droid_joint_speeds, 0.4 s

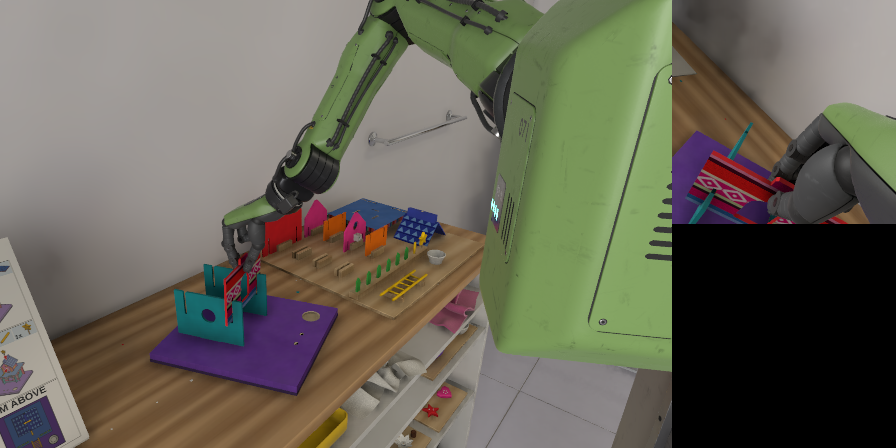R joints -52 118 117 -34 128, 464 -384 1033, 9 1 -100, 98 -20 9, 0, tips 15 39 125, 24 52 126, 6 54 125, -10 43 56. Torso joints 838. Base. Camera 211 351 1439, 11 -91 -39, -99 -13 3

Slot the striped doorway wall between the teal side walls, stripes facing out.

[-0.04, 0.04, 0.00, -0.03, 0.06, 1.00, 0.000, 0.000, 0.000, 0.000, 0.000, 0.000, 0.000, 0.000, 0.000, 0.000, 0.000, 0.000, 0.000, 0.000, 0.000, 0.000]
